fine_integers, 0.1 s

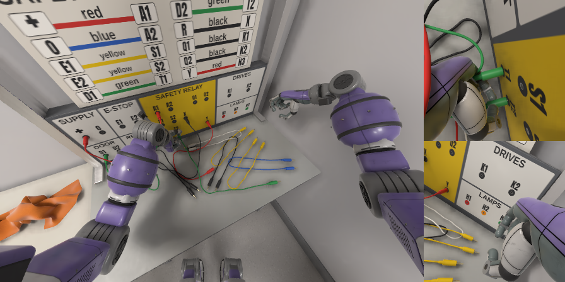R 580 -266 970, -1 25 -97, 81 57 14, 11, tips 17 28 107, 17 66 108, 6 43 74, -10 40 66. L 550 143 875, 76 -50 -42, 21 -41 88, 1, tips 15 -35 106, 18 -56 110, 7 -45 63, -10 -43 56. Base. Head 0 52. Camera 135 -1 1362, 62 0 -79, 0 -100 0
58022,-26641,96992,-13576,-26792,-3316,1145,1732,2819,10672,1736,6604,10768,649,4324,7421,-1012,4006,6575,54962,14322,87451,19389,7764,7701,76,1461,-3476,10634,1831,-5589,10973,671,-4516,6253,-991,-4343,5558,0,0,0,-5,9075

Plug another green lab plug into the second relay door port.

58176,-26577,96906,-13575,-26781,-3295,1140,1736,2824,10671,1733,6594,10760,648,4331,7438,-1014,4039,6572,55721,14665,87542,19430,7644,7705,0,2029,-5612,9301,2342,-3440,9322,673,-4514,6263,-989,-4340,5566,8,3,1,-2,9068
